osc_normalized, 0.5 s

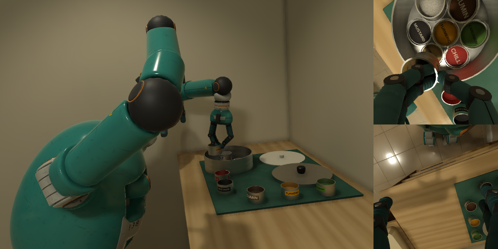R 299 -54 312, 0 0 -100, 0 100 0, 126, tips 0 -75 146, 12 74 147, -12 74 147. L 358 374 124, -13 3 -99, 96 -24 -13, 0, tips 0 9 145, 12 -7 146, -12 -7 146. Base. Camera 531 -819 476, -24 95 -21, 97 22 -10

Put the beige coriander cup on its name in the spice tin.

[0.000, 0.000, 0.000, 0.000, 0.000, 0.000, -1.00, 0.000, 0.000, 0.000, 0.000, 0.000, 0.000, 0.000, 0.000, 0.000, 0.000, 0.011, -0.348, 0.000, 0.000, 0.000, 1.00, 0.000, 0.000, 0.000, 0.000, 0.000, 0.000, 0.000, 0.000, 0.000, 0.000, 0.000, 0.000]
